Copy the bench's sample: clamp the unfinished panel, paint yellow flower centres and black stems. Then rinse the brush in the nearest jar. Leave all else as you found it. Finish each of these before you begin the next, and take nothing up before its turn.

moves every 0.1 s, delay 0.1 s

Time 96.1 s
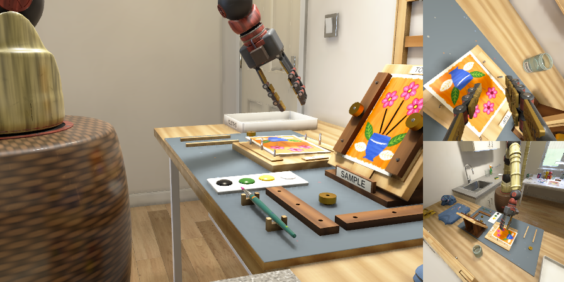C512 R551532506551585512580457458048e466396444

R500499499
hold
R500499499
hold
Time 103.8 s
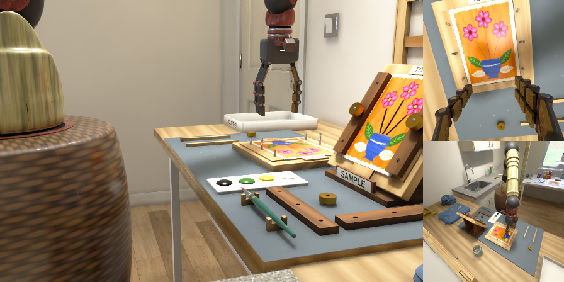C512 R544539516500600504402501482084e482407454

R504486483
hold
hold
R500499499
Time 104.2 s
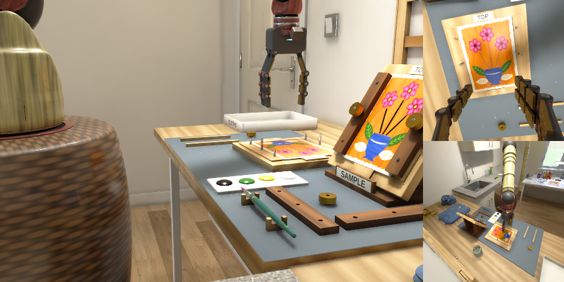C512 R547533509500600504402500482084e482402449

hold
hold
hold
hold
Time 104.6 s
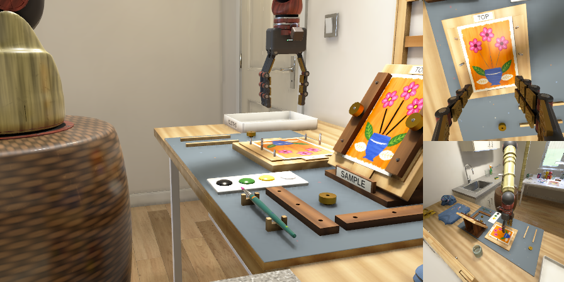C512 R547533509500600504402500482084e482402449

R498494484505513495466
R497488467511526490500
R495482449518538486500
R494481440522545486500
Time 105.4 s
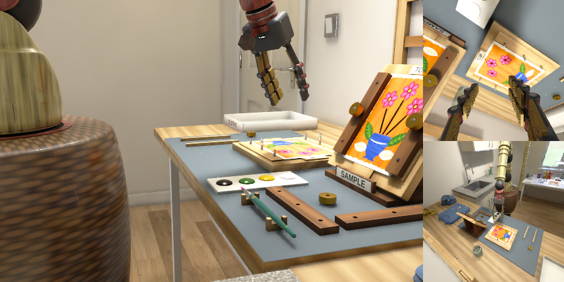C512 R544525476540588527429510570056e462383423

R499499476508516500500
R499499476508514501500
R498499475508514501500
R498498474509514500500
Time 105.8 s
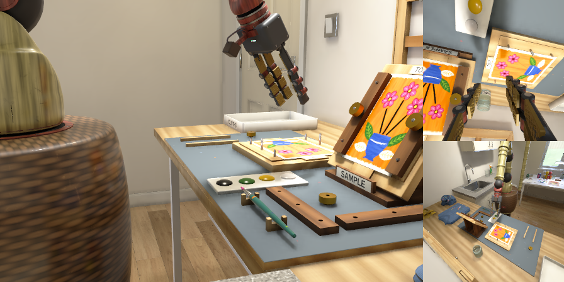C512 R543525467547584527449501586050e455384415

R496499461512523503500
R495501445516534507500
R493508433518543512500
R493514431516545516500
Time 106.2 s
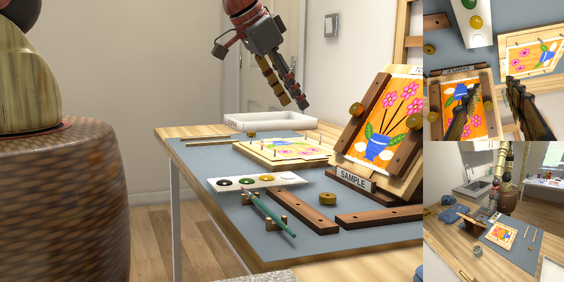C512 R541525449552582524485482597050e442390406

R495515447511536515500
R498513468506522511500
R498510483502512507500
R496507487501509505500
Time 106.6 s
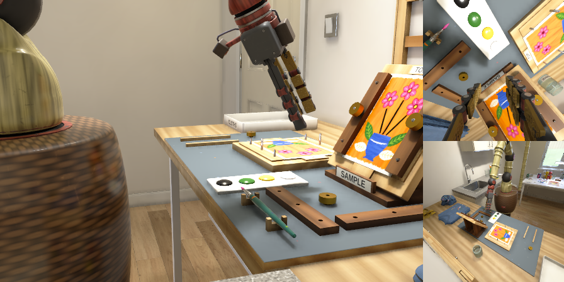C512 R540530432545588515529469591050e447385404

R496505487501509505500
R497506487501509505500
R498507488501509505500
R499507488502508505500
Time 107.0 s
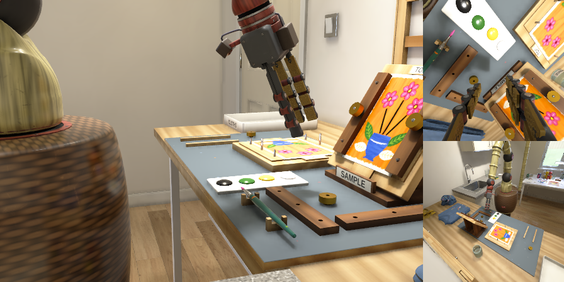C512 R539533427540591511544470585050e456380406

R499506488502508505500
R498504488502509504500
R496506488502509504500
R498507491501508504500
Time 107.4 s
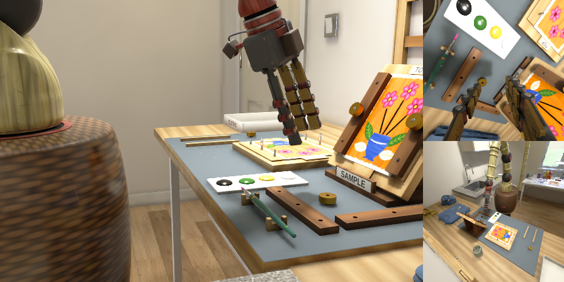C512 R538535423535593509557471577050e463379406

R498506493501506504500
R498505493500506504500
R498504493500506503500
R497504493500505503500
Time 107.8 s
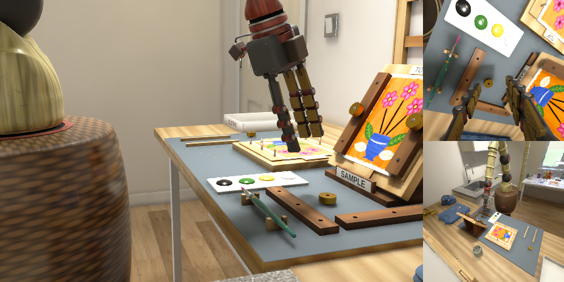C512 R538538420530595507565474571050e469379406

R497505493500505503500
R498504493500505503500
R499504493500506503500
R499503494500506503500
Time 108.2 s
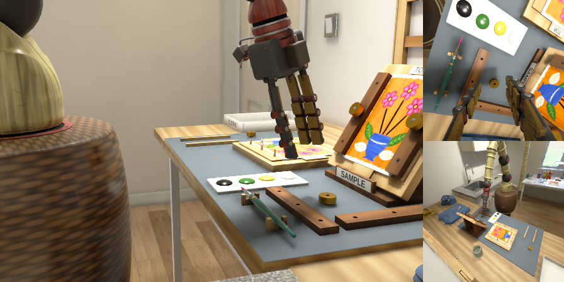C512 R537540418527596506570476567050e471379406

R498504494500505504500
R498503495500505503500
R498503494501505503500
R498503494501505503500
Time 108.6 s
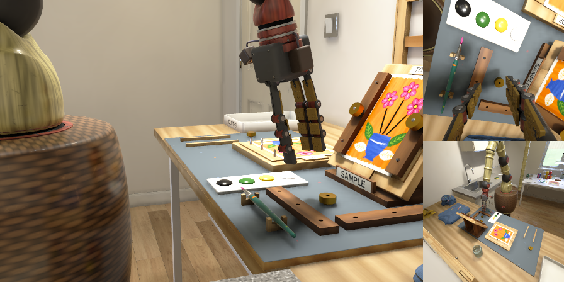C512 R537542416523597504576480561050e474381405

R499504494501505503500
R498504495500506503500
R498504495500506503500
R498503495500505503500
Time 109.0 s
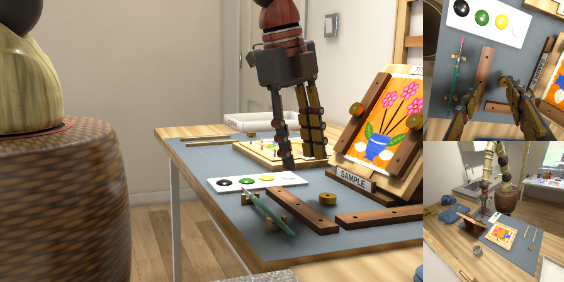C512 R537544413518598503583483554050e477382405

R498503494501505504500
R498506493501508505500
R497514486500516510500
R496521481499522514500
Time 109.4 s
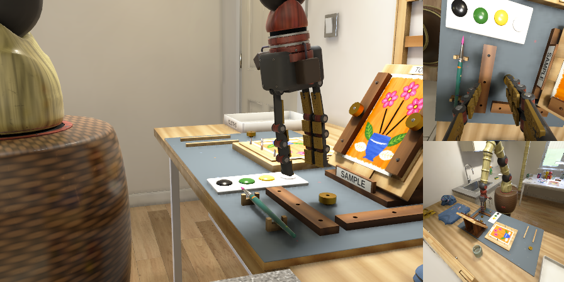C512 R536547411512599502589489545050e480384404

R497515485499516510500
R498505494
hold
hold
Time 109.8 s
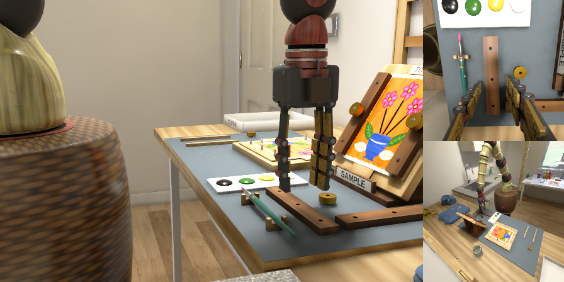C512 R536552406500600500596500528050e488389402

hold
hold
R500499501
R500499502
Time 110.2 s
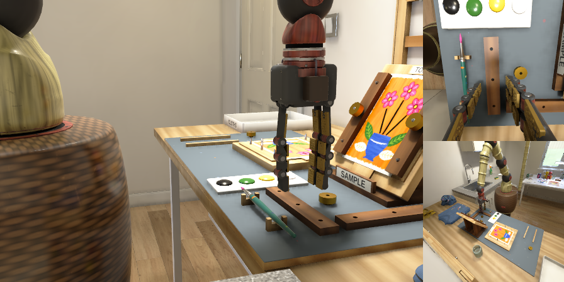C512 R536552406500600500596500528050e488389402

hold
hold
hold
R496509501
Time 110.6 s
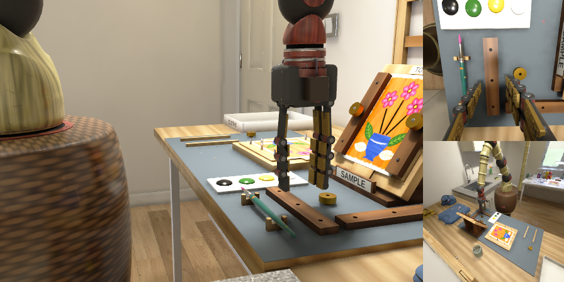C512 R536552406500600500596500528050e488389402

R495520502500500501500
R495525502
R499521502
R498512501
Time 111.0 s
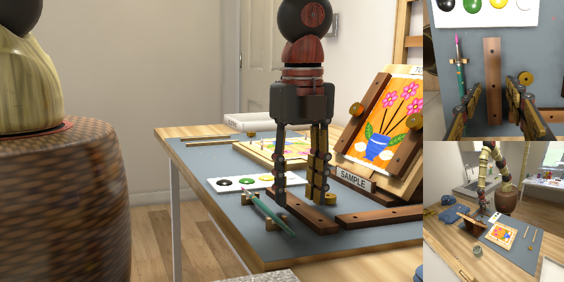C512 R535559407499600500596501528050e494393403

hold
hold
R498498500500500499460
R499498500500500500460
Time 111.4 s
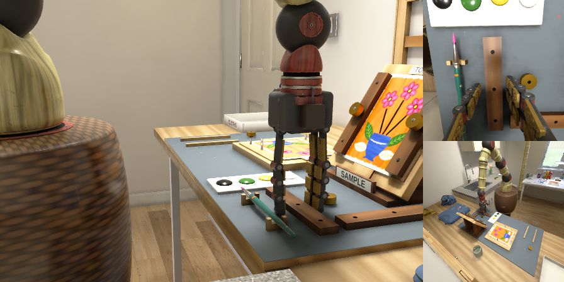C512 R535563407499600500596501528050e496395404

R499498500500500500460
hold
hold
R499499500500500500460
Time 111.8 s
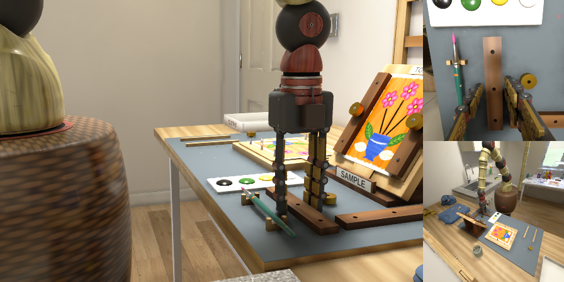C512 R535563407499600500596500528040e496395404

R499499500500500500464
hold
hold
hold
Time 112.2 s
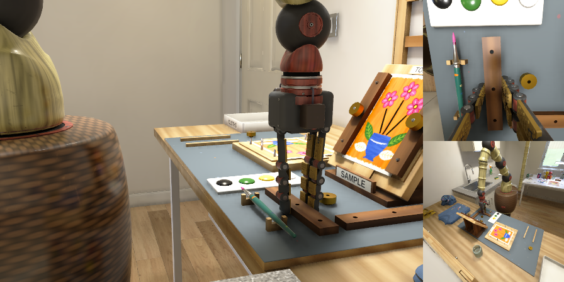C512 R535563407499600500596500528031e496395404

hold
hold
R499483503500500498500
R499467508501500495500
R498455521502500490500
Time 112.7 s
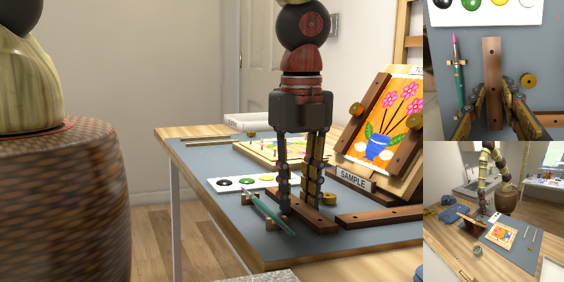C512 R535562407499600500596500528031e494394404

R496453535503500487500
R497456546504499486500
R498463552506499488500
R498475557507499491500
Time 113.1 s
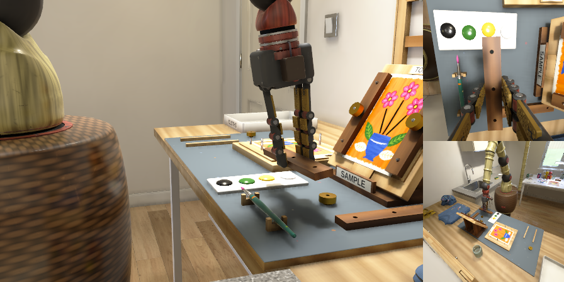C512 R534543420517598504594483528031e475381408

R498484561507499494500
R497492563506499498500
R497496565504499501500
R496498565502499504500
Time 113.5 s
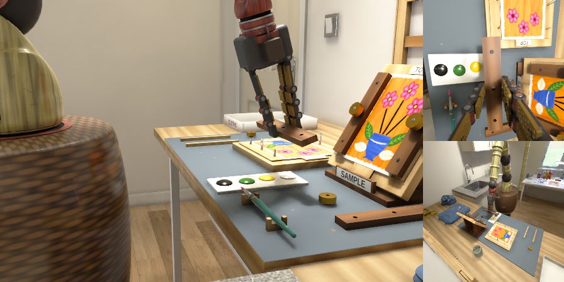C512 R534536443526596511592471527031e466378415

R495499565501499507500
R495503564499499510500
R495509562496499512500
R496514558494499513500
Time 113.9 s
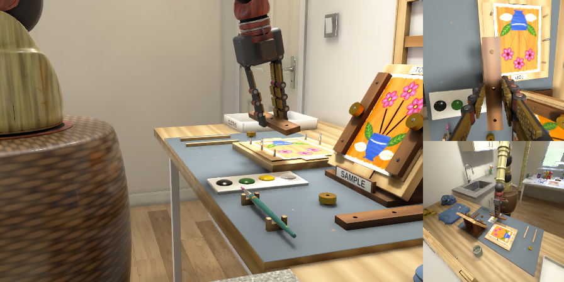C512 R532536470518598511594480528031e469382428

R496518551494499512500
R497519534495500509500
R498517517497500506500
R499509504
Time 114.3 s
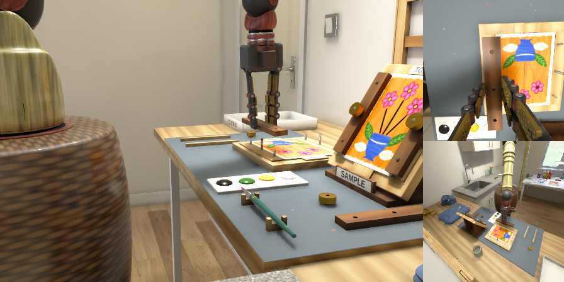C512 R531544490502600501595498530031e477393444

R499502500500500501500
hold
hold
hold
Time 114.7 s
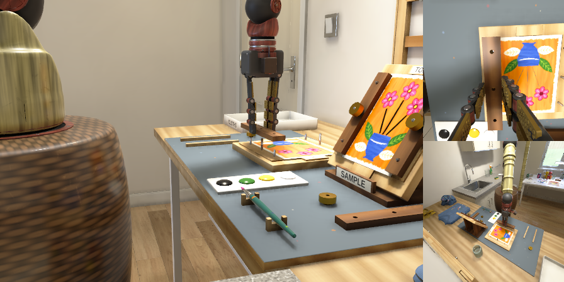C512 R530546492500600500595500530031e479396446

hold
hold
hold
R500498497
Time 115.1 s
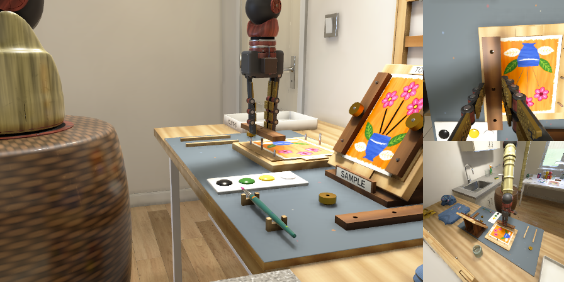C512 R530546492499600500595500530031e479396446

R500498497
hold
R499498498
hold
hold
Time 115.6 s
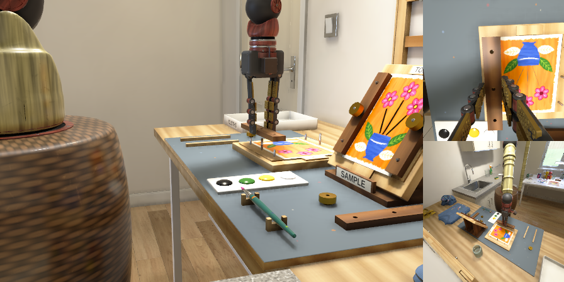C512 R530546491499600500595500530031e479396446

R501500500
R502502502
R501504502
R500505500
R499506498
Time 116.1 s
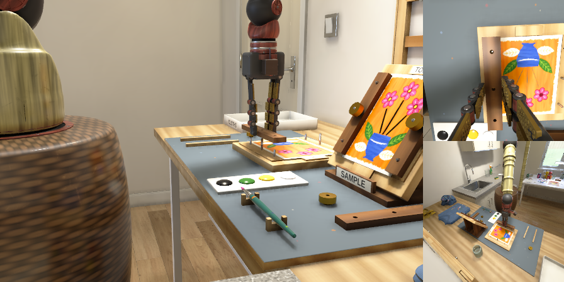C512 R531548492499600500595501530031e480397447

R500506498
R500503499
hold
hold
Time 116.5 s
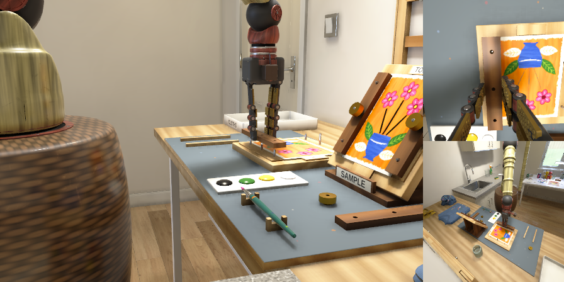C512 R531550492499600500595500530031e481399448

hold
R499502498
R500507498
R500511498
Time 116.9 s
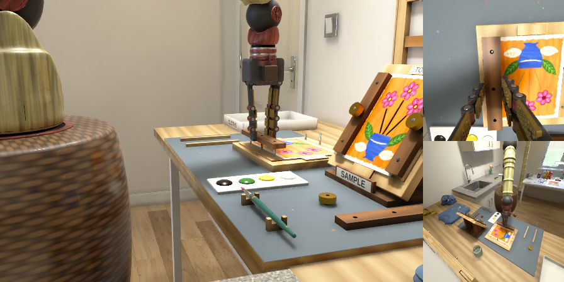C512 R531551492500600500595500530031e481399448

R500510499
R499506499
R499501499500500499500
hold
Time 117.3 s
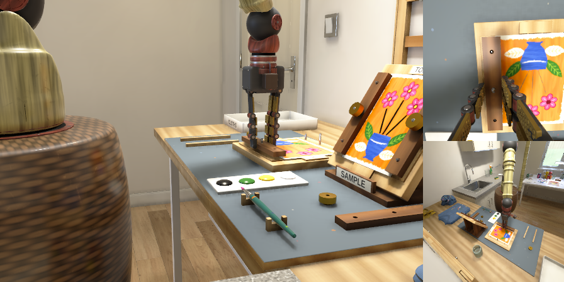C512 R531555492499600500595500530031e483401450

hold
R500500499
R500502499500500500515
R500502498
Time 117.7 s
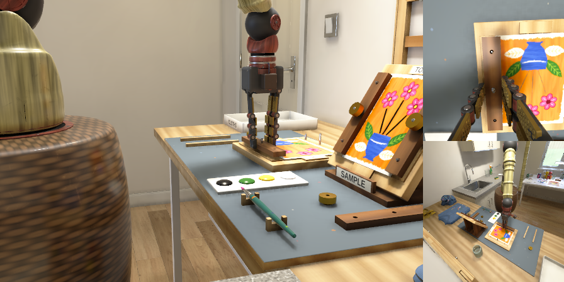C512 R531555492500600500595500530031e483401450

R500501499
hold
R499499499
hold
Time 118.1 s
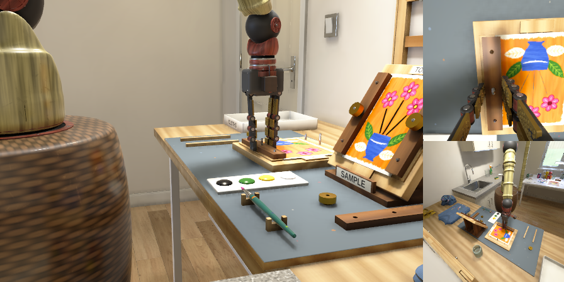C512 R531557492500600500595500530035e483402451

hold
hold
hold
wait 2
R500482496501498500504
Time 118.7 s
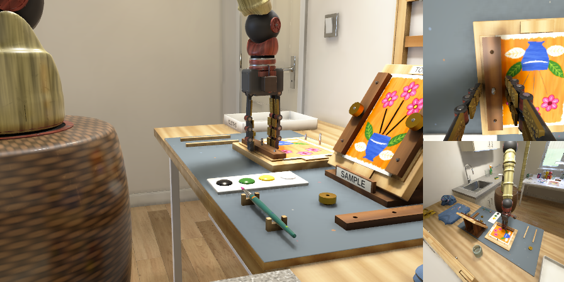C512 R531557492500600500595500530046e483402451

R503467491502495498500
R511467473504487493500
R518482453506479488500
R523494441505474486500
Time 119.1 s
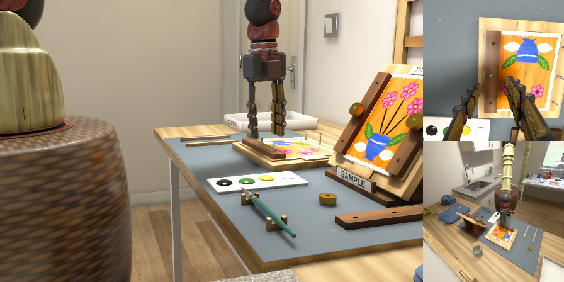C512 R534547486506600504590493542050e479395444

R525499439502474485500
R525503439498474486500
R524503439495474487500
R524503438492474489500
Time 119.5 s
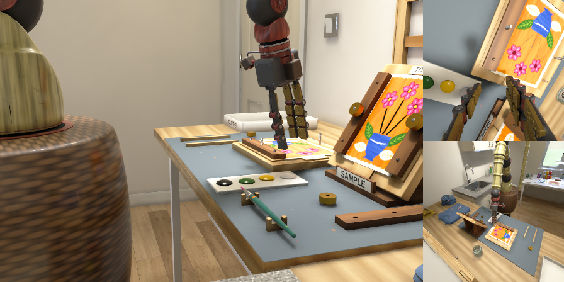C512 R544547461522597513566476571050e480390429

R523502437490474492500
R524503437489474496500
R524503436488474500500
R524504436487474504500
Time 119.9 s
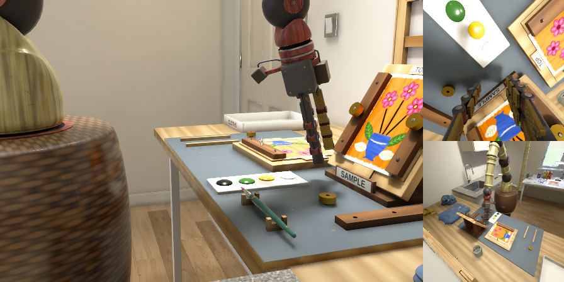C512 R553549437527596510533481593050e485390417

R523503436487474507500
R523503437489474510500
R522503439491474513500
R519502446494477513500
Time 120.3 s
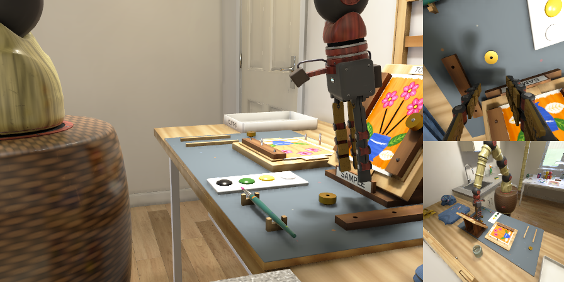C512 R563550411513599503497497600050e493393405

R515501457496481511500
R508500475498489506500
R502499492498496502500
hold
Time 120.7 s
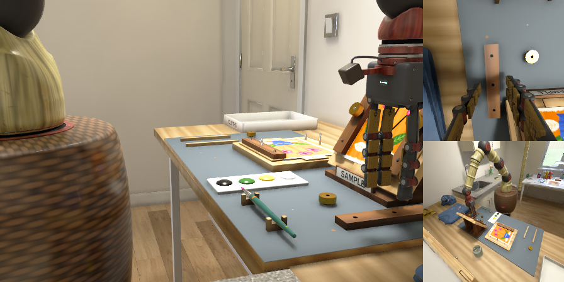C512 R568552396500600502475498597050e501400397

R498497502499500500500
R499498500
hold
hold
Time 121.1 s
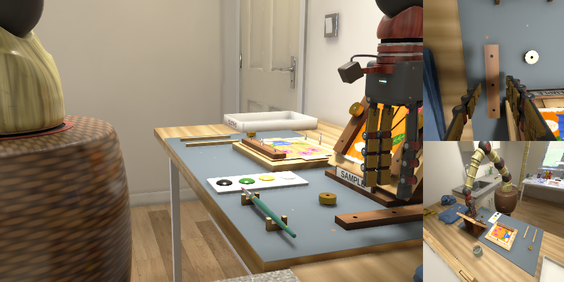C512 R568551397500600500475499597050e501400397

hold
R498498502
R497498503
hold
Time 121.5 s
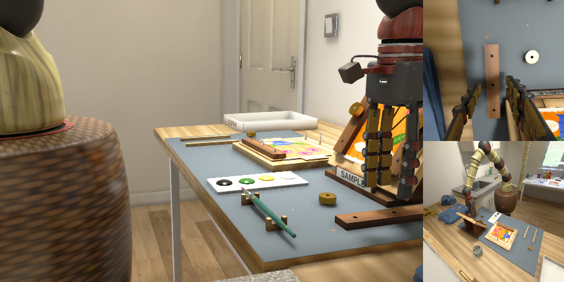C512 R568551397500600500475500597050e501400397

hold
hold
R499511498
R499524497
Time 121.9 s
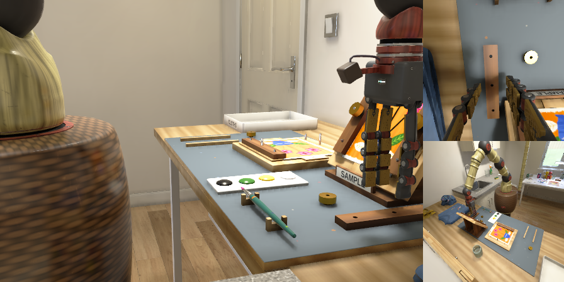C512 R568552397500600500475500597050e501400397

R498529497
R499523498
R499512499
hold
